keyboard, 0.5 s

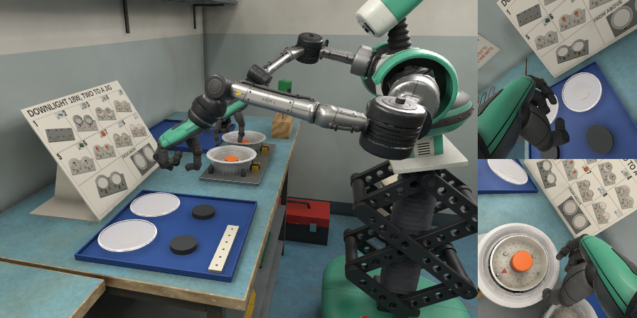R -32 360 1103, -1 100 1, -96 0 -28, 38, tips 15 10 125, 16 83 126, 6 44 74, -10 40 66, -21 39 59. L -135 325 754, 1 100 0, 100 -1 -7, 14, tips 17 -26 106, 18 -68 108, 6 -44 74, -10 -40 66, -21 -39 59. Base. Camera 1229, 0 36 93, 100 0 0

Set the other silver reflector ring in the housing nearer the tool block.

R> a20 f2 w113 x1
